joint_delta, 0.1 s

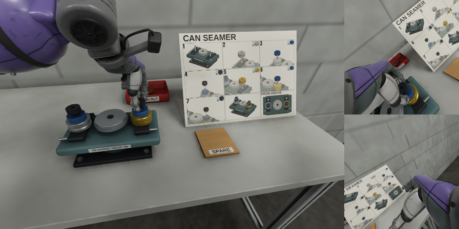R joints 52 69 23 121 -94 74 -106, 495 -299 228, 33 76 -56, 91 -42 -4, 96, tips 15 -12 123, 21 106 124, 4 106 125, -13 107 122. L joints 150 58 -94 124 74 -89 78, 505 203 138, 0 -1 -100, -97 -24 1, 35, tips 15 -22 124, 24 -71 126, 6 -72 125, -11 -42 57. Torso joints 296. Base. Camera 204 25 343, 78 23 -59, 28 -96 0

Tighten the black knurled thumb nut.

R501500500499501500500500 L517393468450524336794500t500500500i500499500m500500500r501502508 B500500500
